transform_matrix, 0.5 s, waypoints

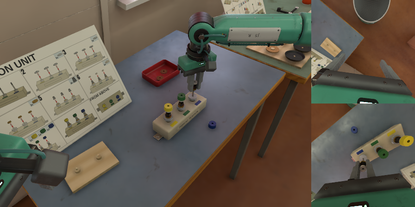R 370 -609 106, 1 -1 -100, 78 63 1, 19. L 537 -40 307, 0 0 -100, 0 100 0, 110. Base. Camera 326 34 636, 20 -70 -69, -97 -24 -3
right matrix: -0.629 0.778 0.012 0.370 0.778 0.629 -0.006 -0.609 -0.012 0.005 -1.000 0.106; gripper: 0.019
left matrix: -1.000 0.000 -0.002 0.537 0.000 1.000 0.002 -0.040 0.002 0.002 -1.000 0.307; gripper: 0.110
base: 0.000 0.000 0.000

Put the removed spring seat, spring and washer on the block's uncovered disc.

right matrix: -0.629 0.778 0.012 0.371 0.778 0.629 -0.006 -0.610 -0.012 0.005 -1.000 0.093; gripper: 0.011
left matrix: -1.000 0.000 -0.001 0.537 0.000 1.000 0.002 -0.040 0.001 0.002 -1.000 0.306
